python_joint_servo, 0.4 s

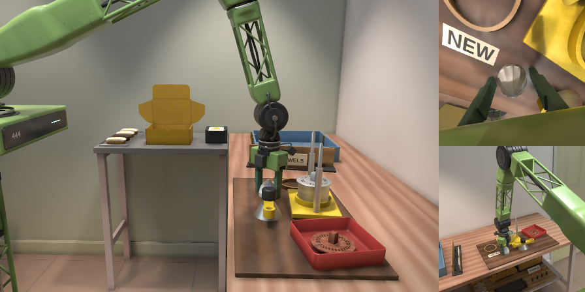R joints -7 59 104 0 17 -33, 846 95 840, 0 0 -100, 64 -77 0, 66. Torso joints 816. Base. Camera 734 -918 1237, -4 97 -24, 100 4 0
arm.servo_j([-0.120, 1.033, 1.820, -0.002, 0.291, -0.576])
arm.gripper.move(0.066)
torso.move(0.816)
base.move(0.000, 0.000, 0.000)

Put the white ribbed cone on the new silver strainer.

arm.servo_j([-0.120, 1.031, 1.822, -0.004, 0.284, -0.574])
arm.gripper.move(0.025)
